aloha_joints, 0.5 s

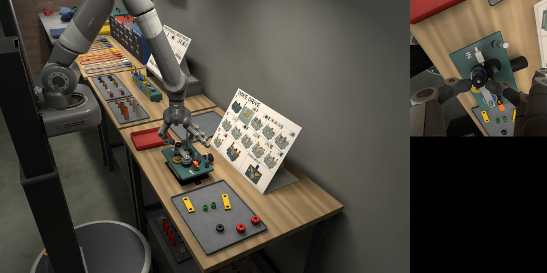R joints 16 30 -7 128 3 25 -10, 440 -154 120, 0 0 -100, 89 -45 0, 25, tips 0 -25 158, 30 119 162, 0 23 161, -30 123 159. Torso joints 868. Base. Camera -6 -1231 863, 40 75 -52, 89 -47 1
[0.273, 0.531, -0.123, 2.240, 0.058, 0.437, -0.183, 0.16, 0.000, -0.025, 0.158, 0.030, 0.119, 0.162, 0.000, 0.023, 0.161, -0.030, 0.123, 0.159, 0.868, 0.000, 0.000, 0.000]

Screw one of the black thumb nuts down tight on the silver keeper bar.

[0.356, 0.527, -0.030, 2.241, -0.070, 0.430, -0.461, 0.16, 0.000, -0.024, 0.158, 0.030, 0.121, 0.160, 0.000, 0.022, 0.160, -0.030, 0.125, 0.157, 0.868, 0.000, 0.000, 0.000]
